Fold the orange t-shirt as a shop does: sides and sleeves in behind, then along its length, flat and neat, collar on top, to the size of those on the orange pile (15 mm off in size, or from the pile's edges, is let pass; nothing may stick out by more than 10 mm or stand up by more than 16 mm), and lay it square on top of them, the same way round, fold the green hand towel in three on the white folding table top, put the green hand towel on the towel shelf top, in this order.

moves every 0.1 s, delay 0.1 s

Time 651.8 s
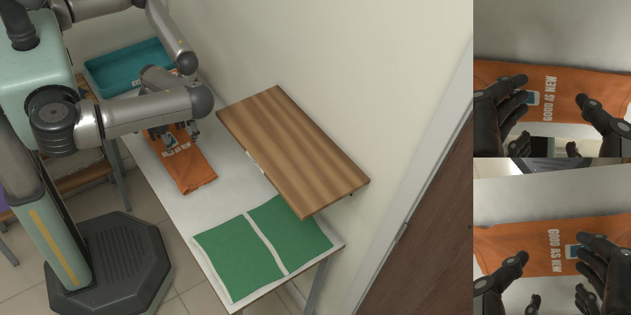C552 R439825518506600503449500586063t500459645i523539647m500539647r477539647e477721465 L461825531495600497551500414062t500541645i523461647m500461647r477460647e429717586

hold
hold
hold
R497503499 L497503499
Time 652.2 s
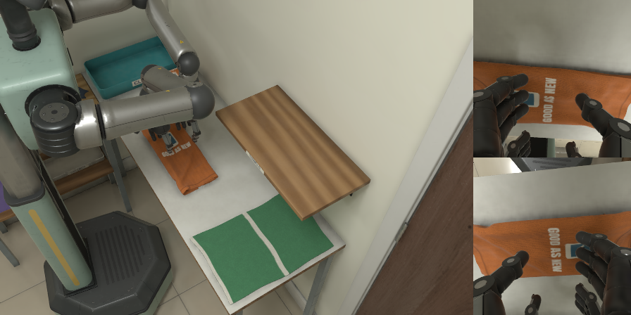C552 R440825518505600503449500586063t500459645i523539647m500539647r477539647e477721464 L462825531494600497551500414062t500541645i523461647m500461647r477460647e429717586

R496507500 L496507500
R496510501 L496511500
R497512501 L496512501
R497513500 L496513500
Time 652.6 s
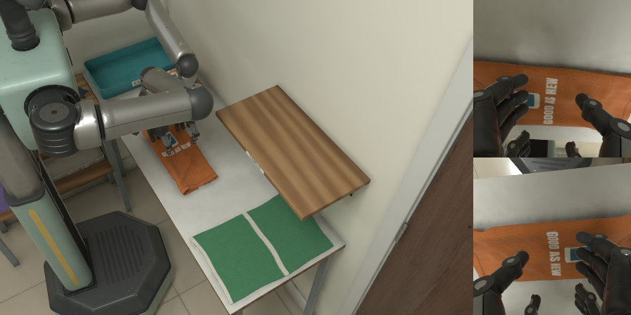C552 R439828518505600503449500586063t500459645i523539647m500539647r477539647e476723465 L461828531495600497551500414062t500541645i523461647m500461647r477460647e429719586

R497514500 L497513500
R498514500 L498513499
R499515499 L499513500500501499500
R500514499 L499512500
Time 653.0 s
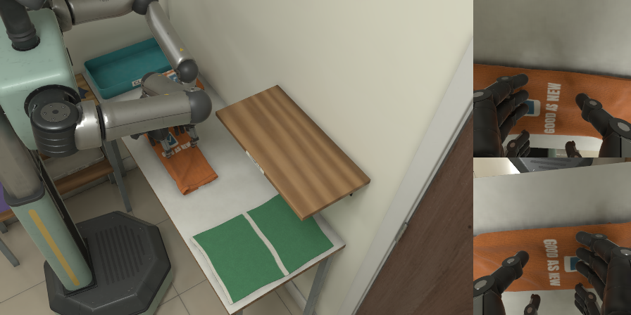C552 R438834519505600503449500586063t500459645i523539647m500539647r477539647e475727466 L460834531494600497551500414062t500541645i523461647m500461647r477460647e429723585

R500513499 L499511499
R499511499 L499509499
R499509499 L499507499
L499504499
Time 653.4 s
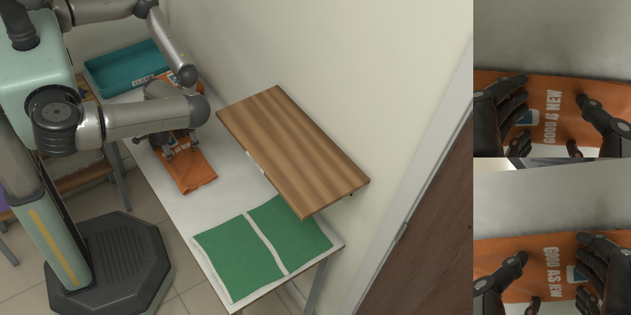C552 R438840518505600503449500586063t500459645i523539647m500539647r477539647e474731466 L460839531495600497551500414062t500541645i523461647m500461647r477460647e429726584

R499501500
hold
Li500501500
hold
R499500499 L500500500
L500501500
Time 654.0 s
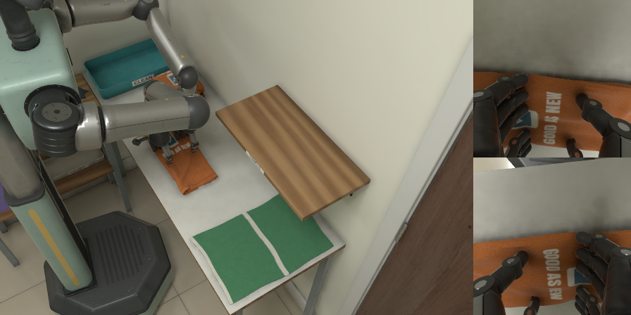C552 R438842519505600503449500586063t500459645i523539647m500539647r477539647e474732466 L460841531495600497550500414062t500541645i523461647m500461647r477460647e429727584

R500501499 L499501499
L499501499
L499501499r500501499
R499501499i500500499 L499501499
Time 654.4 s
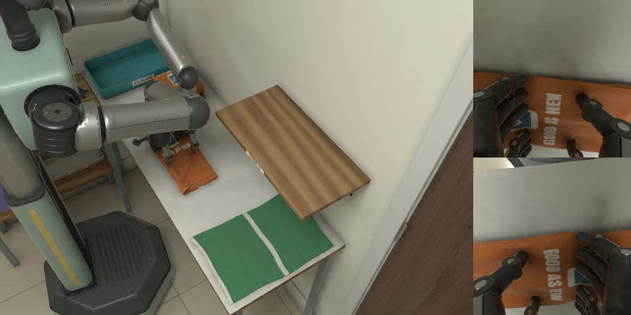C552 R438842519505600503449500586063t500459645i523539647m500539647r477539647e474733466 L460841531495600497550500414062t500541645i523461647m500461647r477461647e429727584

Rm500499500 L499501500
L499501500
R500501500
L499501499i500499500
Ri500501501
R500501499
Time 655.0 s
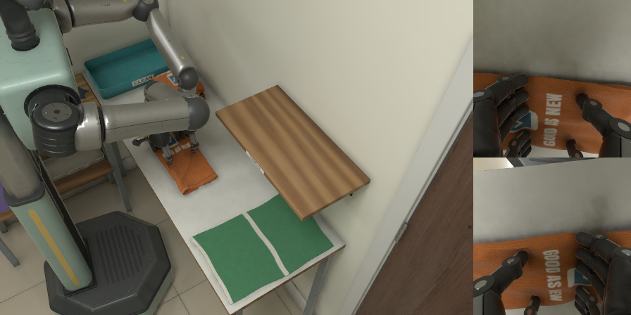C552 R438843519505600504449500586062t500459645i523539646m500539646r477539647e474733466 L460842531495600497550500414062t500541645i523461647m500461646r477461646e429727584

Lr500500501
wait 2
Rt500501500i500499500m500499500r500499500 L499502499t500499499i500501499m500501500r500501500
R501501496t500504500i500496500m500495500r500495500 L501502497t500495500i500505500m500504500r500505500
R503501493t500505500i500495500 L503501494m500505500
R504501493t500505500i500495500m500495500r500495500 L503501493t500495500i500505500m500505500
